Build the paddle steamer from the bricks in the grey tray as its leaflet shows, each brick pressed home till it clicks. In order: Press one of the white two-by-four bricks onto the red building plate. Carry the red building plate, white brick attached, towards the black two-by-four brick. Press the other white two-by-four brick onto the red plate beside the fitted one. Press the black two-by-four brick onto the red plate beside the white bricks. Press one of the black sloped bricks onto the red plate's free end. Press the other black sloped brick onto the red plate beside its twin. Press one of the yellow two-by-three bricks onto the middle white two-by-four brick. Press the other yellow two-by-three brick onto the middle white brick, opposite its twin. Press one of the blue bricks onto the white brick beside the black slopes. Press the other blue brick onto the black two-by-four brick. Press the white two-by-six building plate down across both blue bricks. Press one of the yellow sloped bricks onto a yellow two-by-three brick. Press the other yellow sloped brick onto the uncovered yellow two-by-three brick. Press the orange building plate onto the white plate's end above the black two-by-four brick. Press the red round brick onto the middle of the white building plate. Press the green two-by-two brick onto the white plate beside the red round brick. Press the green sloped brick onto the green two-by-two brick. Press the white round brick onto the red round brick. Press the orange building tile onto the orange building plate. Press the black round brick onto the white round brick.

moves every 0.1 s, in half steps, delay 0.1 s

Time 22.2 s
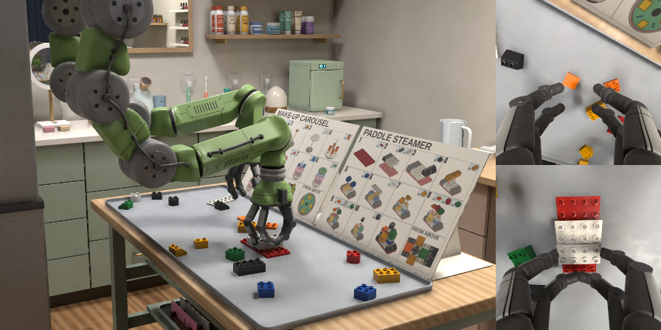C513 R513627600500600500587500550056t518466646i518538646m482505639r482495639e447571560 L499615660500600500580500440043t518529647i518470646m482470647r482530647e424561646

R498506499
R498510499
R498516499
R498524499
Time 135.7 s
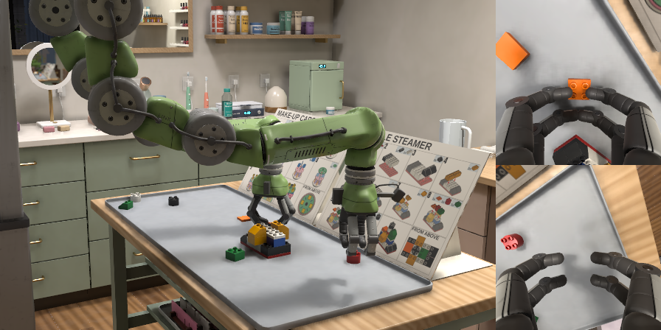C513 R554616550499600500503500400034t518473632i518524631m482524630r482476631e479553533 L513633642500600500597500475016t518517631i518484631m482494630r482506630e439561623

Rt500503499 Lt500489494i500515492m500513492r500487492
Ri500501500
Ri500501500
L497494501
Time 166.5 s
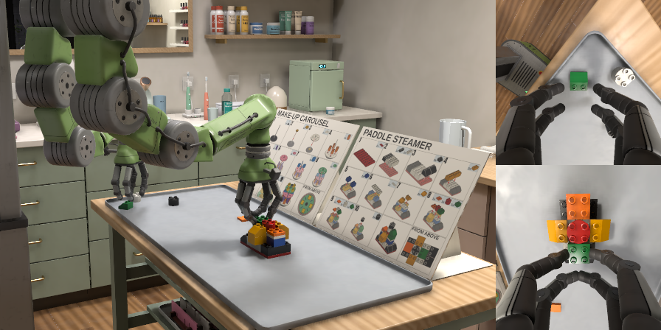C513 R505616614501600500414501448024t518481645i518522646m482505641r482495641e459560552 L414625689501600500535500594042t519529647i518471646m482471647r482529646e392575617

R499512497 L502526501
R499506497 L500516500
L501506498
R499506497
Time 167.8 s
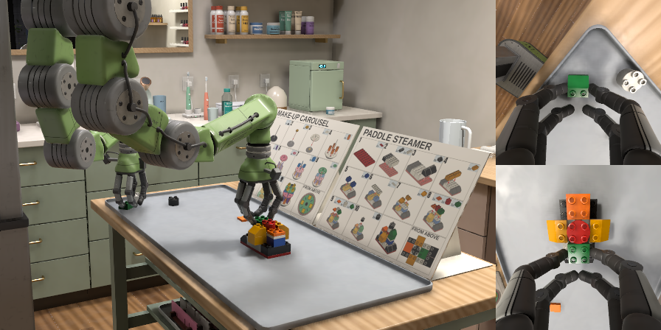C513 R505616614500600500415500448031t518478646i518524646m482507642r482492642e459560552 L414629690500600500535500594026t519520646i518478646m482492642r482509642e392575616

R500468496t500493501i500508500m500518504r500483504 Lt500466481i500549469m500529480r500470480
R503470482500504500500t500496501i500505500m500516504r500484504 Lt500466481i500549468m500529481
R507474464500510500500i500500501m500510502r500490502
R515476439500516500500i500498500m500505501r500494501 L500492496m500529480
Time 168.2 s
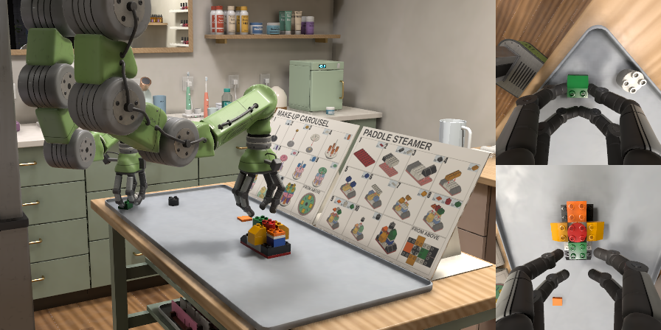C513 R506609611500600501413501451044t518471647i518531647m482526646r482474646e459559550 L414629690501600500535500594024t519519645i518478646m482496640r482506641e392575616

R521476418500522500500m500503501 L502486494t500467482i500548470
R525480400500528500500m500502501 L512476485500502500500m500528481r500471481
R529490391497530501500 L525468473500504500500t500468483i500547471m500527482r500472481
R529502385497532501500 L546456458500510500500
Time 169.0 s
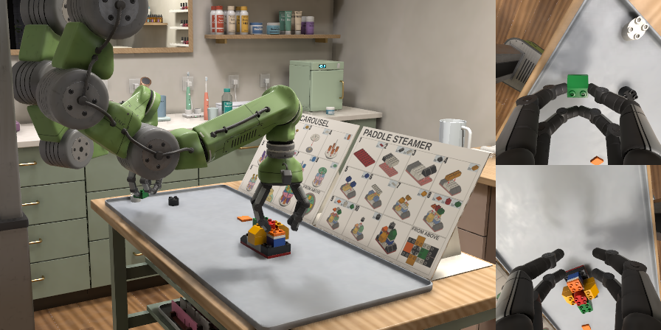C513 R518609567500600501400500491042t518471647i518529646m482529647r482471646e451560530 L432616673500600501546500589025t519519645i518478646m482496640r482506641e391573611

R529528389498532499500 L590480421498520499500
R524526404498528499500 L588480420498520499500
R519522422498522499500 L588480420498518499500
R512516445498516499500 L588482420499518497500t499470485i500545474r500474483
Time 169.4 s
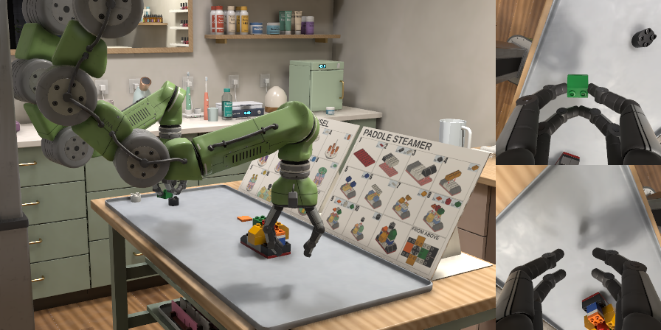C513 R523614547500600501401500511042t518471647i518529646m482529647r482471646e449562526 L451612657499600501558500582025t519519645i518478646m482496640r482506641e393572612

R510510463498510499500 L590482421499518497500
R503504482 L590482421498518499500
R500500494 L588484420498520499500
L588486420499520497500
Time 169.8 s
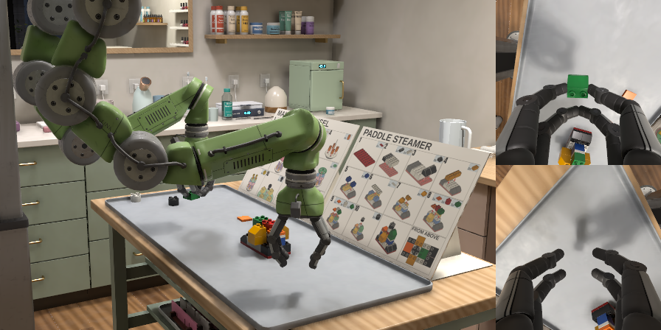C513 R525616542500600500401500516042t518471647i518529646m482529647r482471646e450563526 L470609640499600501568500573025t518519646i518478646m482496640r482506641e403571614

L588488420499518497500
L590488421496518499500
L590488421496518499500
L590488421499518497500
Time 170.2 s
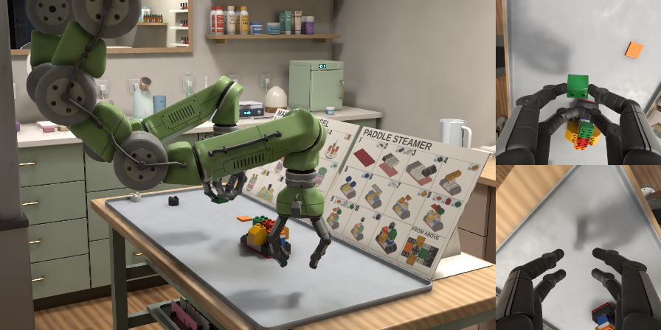C513 R525616542500600500401500516042t518471647i518529646m482529647r482471646e450563526 L490607623499600500578500563025t518519646i518478646m482496640r482506641e417568613

L585492423499518497500
L575500432499516497500t501470485m500524484
L562508444499514497500
L545510461499510497500
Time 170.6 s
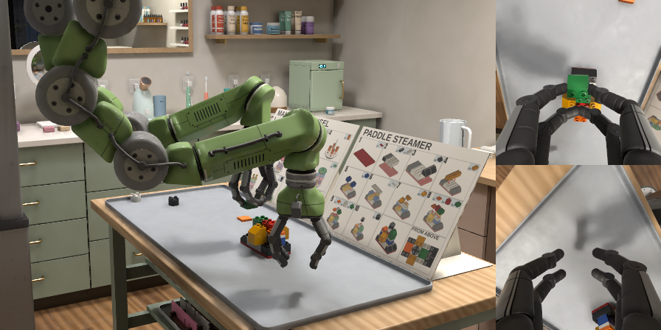C513 R525616542500600500401500516042t518471647i518529646m482529647r482471646e449563526 L506607609500600500585500553025t519519646i518478646m482496640r482506641e431564609

L528506477499506497500
L511502489
Le502484501
L497498501500500500500
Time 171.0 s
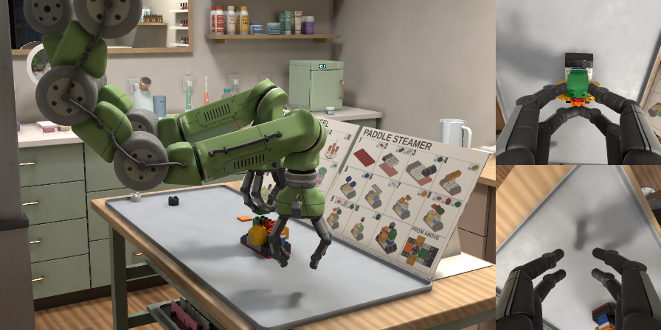C513 R525616542500600500401500516042t518471647i518529646m482529647r482471646e449563526 L510608605500600500586500551025t519519646i518478646m482496640r482506641e434563608

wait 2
L497500501
hold
R497498503 L497500503
L496498505
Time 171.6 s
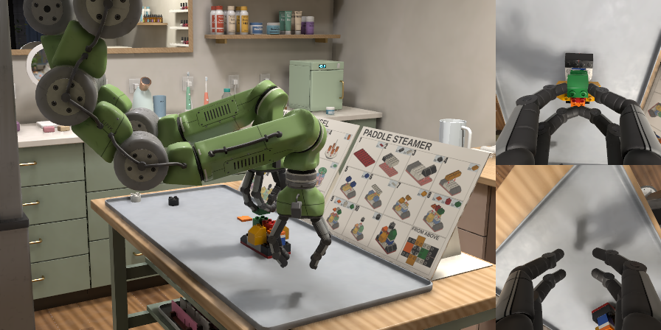C513 R525616542500600500401500516042t518471647i518529646m482529647r482471646e450563526 L510608606500600500586500551025t519519646i518478646m482496640r482506641e435562608

hold
hold
hold
L499502497500502500500
L501506496500504500500
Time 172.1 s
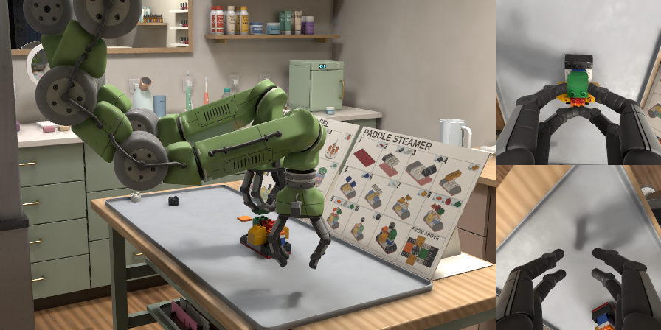C513 R525616542500600500401500516042t518471647i518529646m482529647r482471646e449563526 L510608606500600500586500551025t519519646i518478646m482496640r482506641e435563608

L499512497
L497514501
L497512501
L497506501
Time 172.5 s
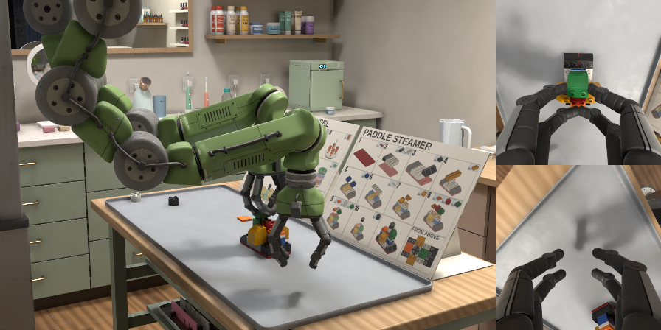C513 R525616542500600500401500516042t518471647i518529646m482529647r482471646e449563526 L510611605500600500587500550025t519519646i518478646m482496640r482506641e435563608

L496506500
L497508501
L497512501
L496518500
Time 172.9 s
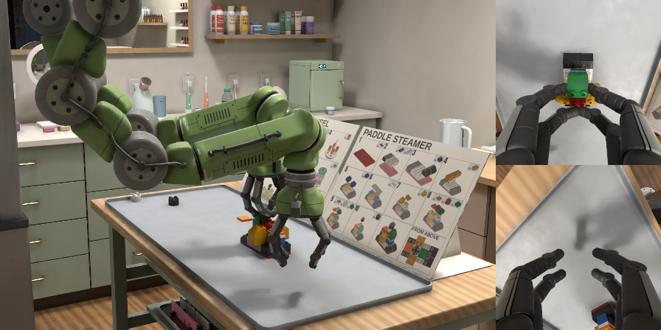C513 R524616542500600500401500516042t518471647i518529646m482529647r482471646e450563526 L510611605500600500587500550025t519519645i518478646m482496640r482506641e435563608

L496518500
L496518500
hold
Lt499469484m500525484
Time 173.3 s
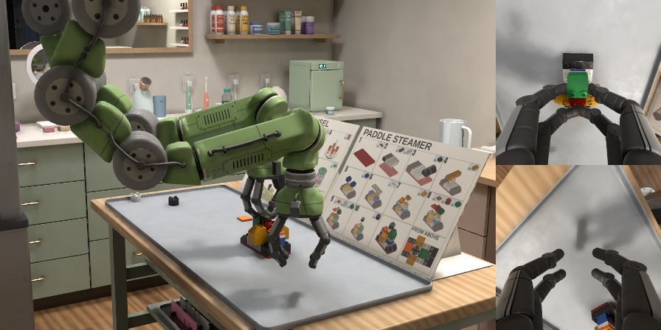C513 R524616542500600500401500516042t518471647i518529646m482529647r482471646e450563526 L510612606500600501587500550024t519519645i518478646m482496640r482506641e435563608

L496512500
L496506500i500545474m500526483r500473482
hold
hold
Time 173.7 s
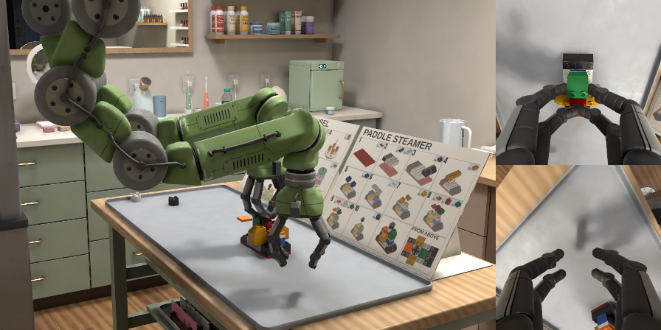C513 R525616542500600500401500516042t518471647i518529646m482529647r482471646e450563526 L510612606500600501587500550024t518519645i518478646m482496640r482506641e435563608

hold
L496506500t500476489i500536483m500520488r500479488
L496504500t500491497i500513496m500507496r500492496
Lt500501500i500500501m500500501r500500501
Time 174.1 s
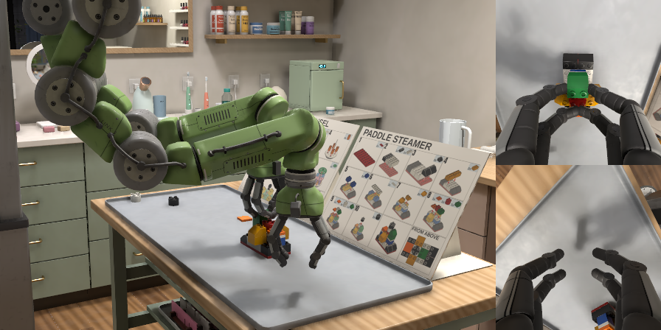C513 R525616542500600500401500516042t518471647i518529646m482529647r482471646e450563526 L510612606500600500587500550025t519519646i518478646m482496641r482506641e435563608

L498502499t500501500i500499500m500499500r500501500
L496496499t500501500i500499500m500499500r500501500
L497486501t500501499i500499499m500499499r500502499
L497474501t500505500i500495500m500492501r500508501
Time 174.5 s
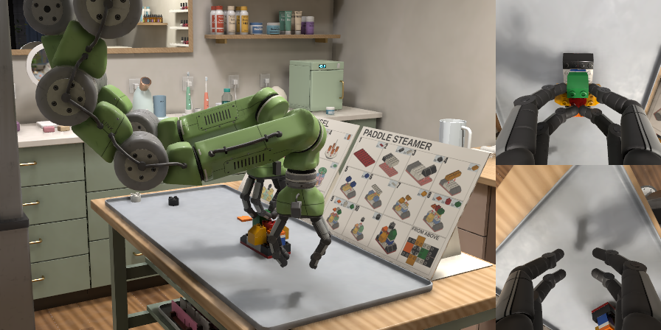C513 R525616542500600500401500516042t518471647i518529646m482529647r482471646e450563526 L510611605500600500587500550031t519522646i518475646m482493641r482508642e434563608

L495466502t500509500i500492500m500483503r500516503
L484468513t500507501m500482504r500516504
L470476529t500503501i500498500m500486504r500513503
L451478550i500502501m500492503
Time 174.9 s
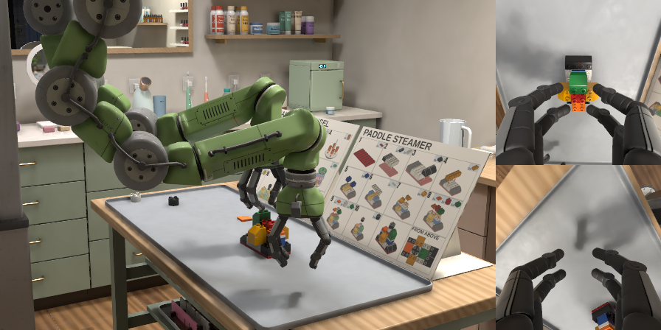C513 R525616542500600500401500516042t518471647i518529646m482529647r482471646e449563526 L507605608500600500587500550045t519530646i518468646m482476645r482525646e433563609

L436480568i500502500m500495501r500504501
L421490583
L414502591
L408510595m500499500r500501500
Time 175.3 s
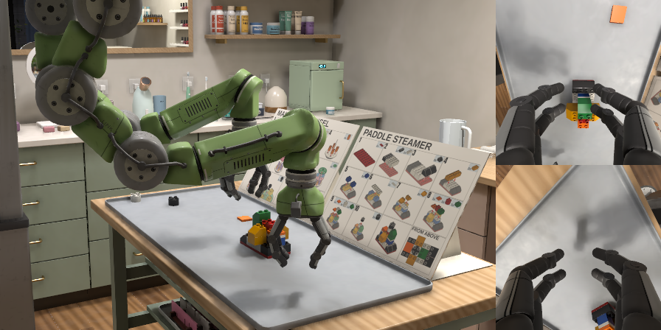C513 R525616542500600500401500516042t518471647i518529646m482529647r482471646e450563526 L492603625501600500587500550043t519529647i518471646m482471646r482528647e420565614

L408512595
L410514596
L410516596
L410518596
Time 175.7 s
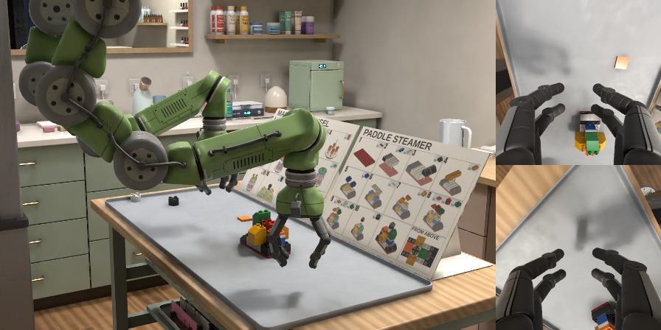C513 R525616542500600500401500516042t518471647i518529646m482529647r482471646e450563526 L473606645501600499587500550043t519529647i518471646m482471646r482529646e406567616

L408518595
L408518595502500501500
L410520596
L410522596
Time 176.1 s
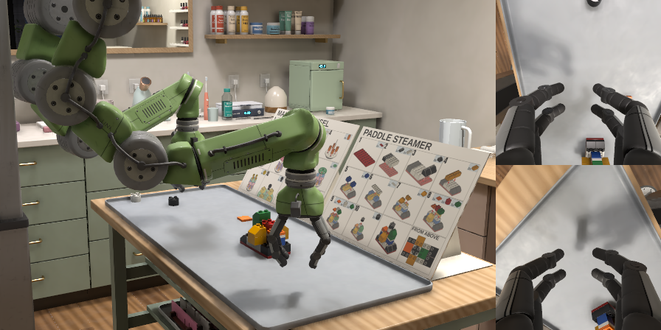C513 R524616542500600500401500516042t518471647i518529646m482529647r482471646e450563526 L454610665501600499587500550043t519529647i518471646m482471646r482529646e398568617

L408524595
L408524595
R498500499 L410524596
L408526595
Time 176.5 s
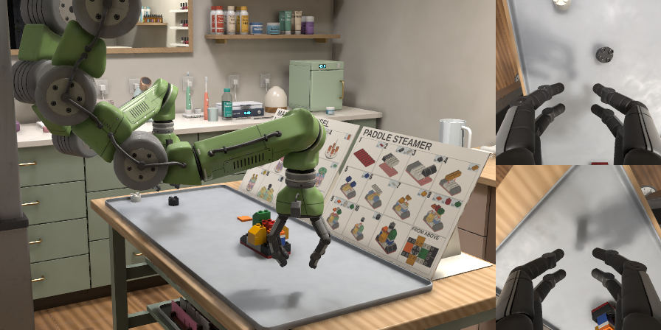C513 R525616542500600500401500516042t518471647i518529646m482529647r482471646e450563526 L435615685501600499587500550043t519529647i518471646m482471646r482529646e397568621

L411526592
L422524581
L436518568
L454512549
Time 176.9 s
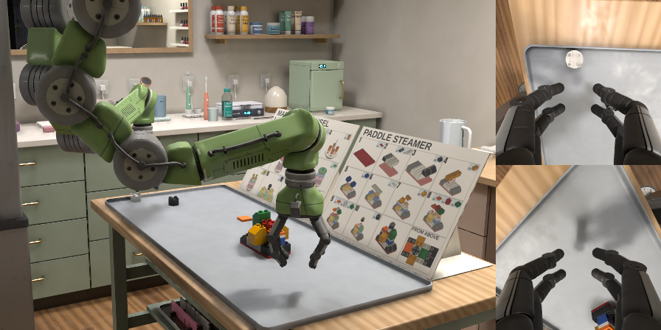C513 R524616543500600500401500516042t518471647i518529646m482529647r482471646e450563526 L419620702501600499587500550043t519529647i518471646m482471646r482529646e396568630

L470508529
L484502513
hold
hold
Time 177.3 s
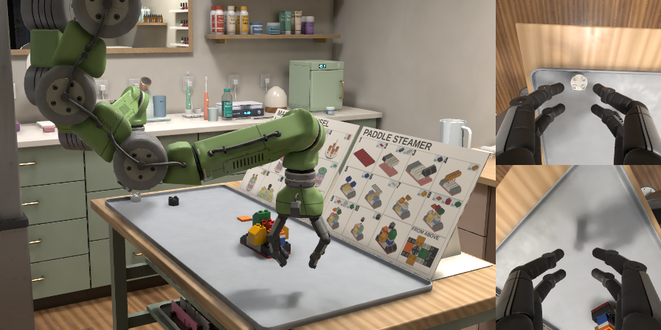C513 R524616543500600500401500516042t518471647i518529646m482529647r482471646e450563526 L415621707500600499587500550043t519529647i518471646m482471646r482529646e396568633

hold
L501500498
L501502498
L501510496
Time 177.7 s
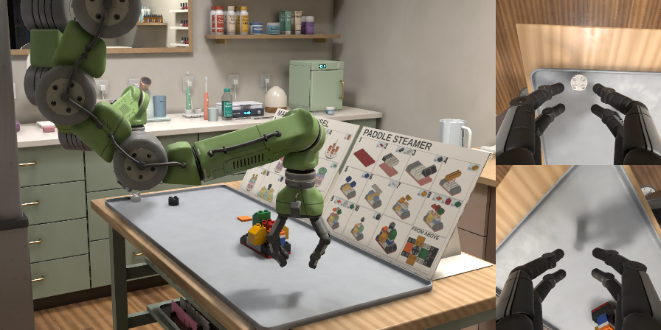C513 R524616542500600500401500516042t518471647i518529646m482529647r482471646e450563526 L415621707500600500587500550043t519529647i518471646m482471646r482529646e396568633

L501520496
L501528496
L501528498
L498522499
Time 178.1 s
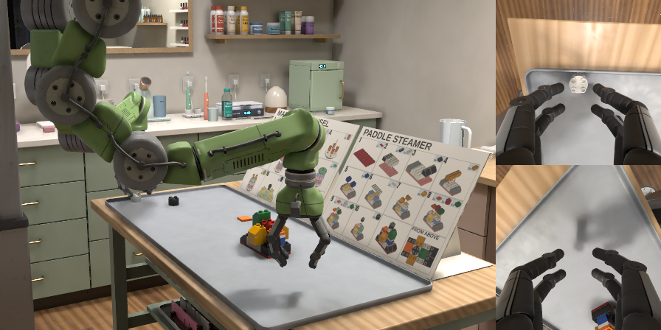C513 R524616542500600500401500516042t518471647i518529646m482529647r482471646e450563526 L416627706500600499587500550043t519529647i518471646m482471646r482529646e396569632

L498514499
L499508497
hold
hold
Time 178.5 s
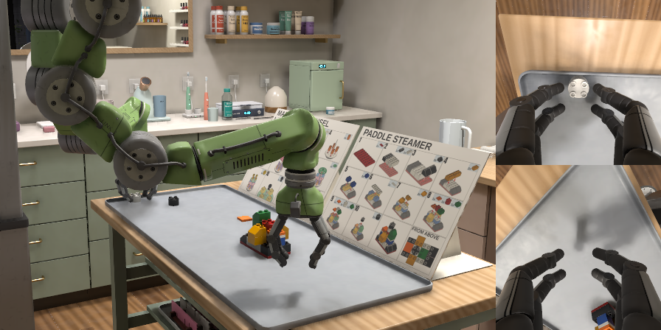C513 R524616542500600500401500516042t518471647i518529646m482529647r482471646e450563526 L416629706500600500587500550043t519529647i518471646m482471646r482529646e396570632

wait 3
L501496496
hold
L499498497
hold
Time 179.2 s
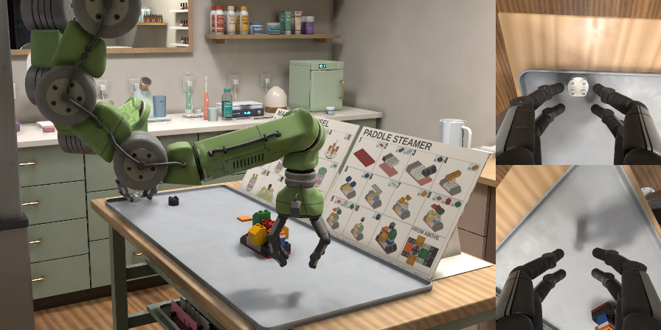C513 R524616542500600500401500516042t518471647i518529646m482529647r482471646e450563526 L416629706500600500587500550043t519529647i518471646m482471646r482529646e396570632

hold
L497500501t500497500i500502500m500502500r500497500
L497502501t500492500i500508500m500508500r500492500
L497502501t500488500i500511500m500512500r500488500
Lt500493500i500511500m500511500r500490500
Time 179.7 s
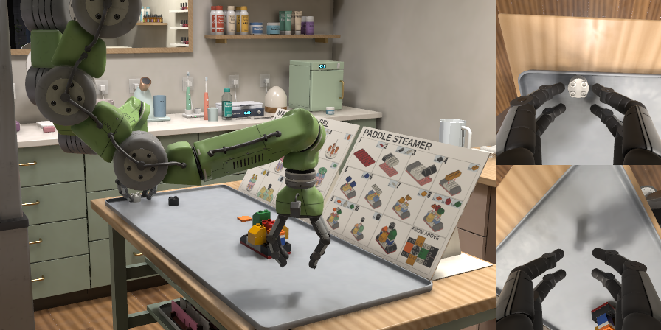C513 R524616543500600500401500516042t518471647i518529646m482529647r482471646e450563526 L416629706500600500587500550033t519524647i518475646m482475646r482524647e396570632

Lt500491497i500514496m500513496r500486496
Lt500478489i500532484m500528485r500471485
Lt500467481i500545471m500538474r500461473
Lt500469483i500543474m500527482r500473481
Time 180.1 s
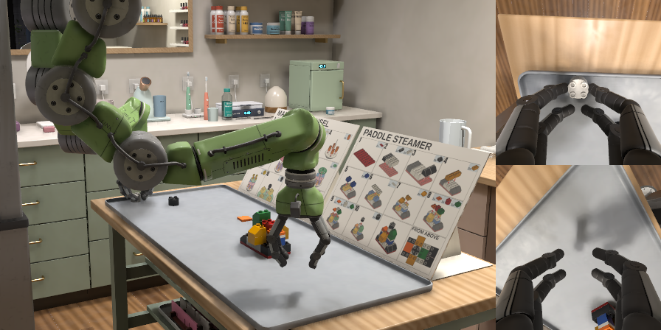C513 R524616542500600500401500516042t518471647i518529646m482529647r482471646e450563526 L416629707500600500587500550025t519520646i518479646m482494640r482505641e396570632

Lt500467483i500545473m500527484r500473483
Lt500466482i500547471m500528482r500472482
L499492497r500472481
L500486496
